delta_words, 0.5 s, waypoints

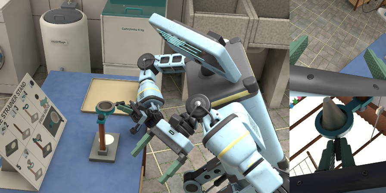R -79 901 1148, -75 -59 -30, 40 -4 -91, 13. L 34 700 634, -65 56 -51, -62 1 79, 110. Base. Camera 1091, 2 59 80, 100 -3 0

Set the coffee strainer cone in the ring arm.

R down 9 tipaway 0 close 13 L right 0 B500500500
